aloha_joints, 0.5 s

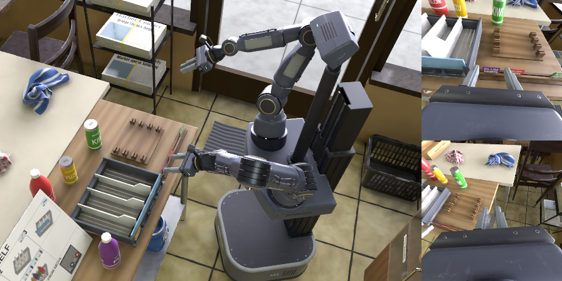R joints 35 -22 14 127 14 15 147, 416 -352 1078, 81 -12 -57, -15 -99 -1, 16. L joints 1 44 28 124 24 -41 127, 510 -12 891, 76 -40 -51, -46 -89 0, 57. Torso joints 454. Base. Camera 656 1018 2383, -17 -59 -79, -98 18 8
[0.010, 0.765, 0.481, 2.168, 0.417, -0.724, 2.219, 0.52, 0.615, -0.380, 0.249, 2.208, 0.251, 0.257, 2.574, 0.15, 0.454, 0.000, 0.000, 0.000]

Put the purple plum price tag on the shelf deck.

[0.012, 0.869, 0.448, 2.116, 0.337, -0.760, 2.245, 0.52, 0.614, -0.381, 0.248, 2.209, 0.251, 0.256, 2.573, 0.15, 0.454, 0.000, 0.000, 0.000]
